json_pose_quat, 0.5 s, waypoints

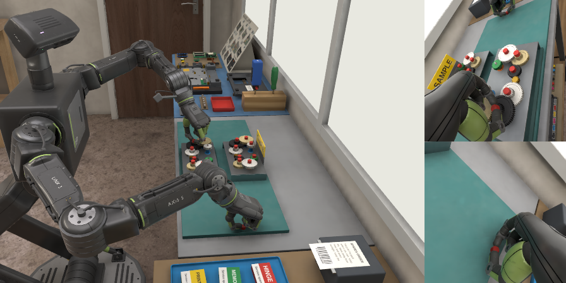R 578 -325 10, -1 0 -100, 99 17 -1, 2, tips 18 34 106, 19 57 108, 6 45 63, -10 43 56, -22 42 51. L 469 61 65, -1 0 -100, -65 76 0, 2, tips 18 -34 107, 18 -57 108, 7 -45 63, -10 -44 55, -22 -42 50. Base. Camera 402 -1081 715, 10 87 -49, 99 -10 2
{"right": {"position": [0.578, -0.325, 0.010], "rotation": [0.002, -0.644, -0.765, 0.004], "gripper": 0.002, "thumb": [0.018, 0.034, 0.106], "index": [0.019, 0.057, 0.108], "middle": [0.006, 0.045, 0.063], "ring": [-0.010, 0.043, 0.056], "little": [-0.022, 0.042, 0.051]}, "left": {"position": [0.469, 0.061, 0.065], "rotation": [0.003, 0.345, -0.939, -0.001], "gripper": 0.002, "thumb": [0.018, -0.034, 0.107], "index": [0.018, -0.057, 0.108], "middle": [0.007, -0.045, 0.063], "ring": [-0.010, -0.044, 0.055], "little": [-0.022, -0.042, 0.050]}, "base": [0.000, 0.000, 0.000]}

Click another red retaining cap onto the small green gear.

{"right": {"position": [0.578, -0.325, 0.009], "gripper": 0.000, "thumb": [0.018, 0.039, 0.104], "index": [0.020, 0.052, 0.105], "ring": [-0.011, 0.042, 0.056]}, "left": {"position": [0.469, 0.060, 0.055], "rotation": [0.003, 0.344, -0.939, 0.000], "gripper": 0.000, "thumb": [0.020, -0.055, 0.095], "index": [0.023, -0.037, 0.094], "middle": [0.007, -0.045, 0.062], "ring": [-0.010, -0.043, 0.056], "little": [-0.022, -0.042, 0.051]}}
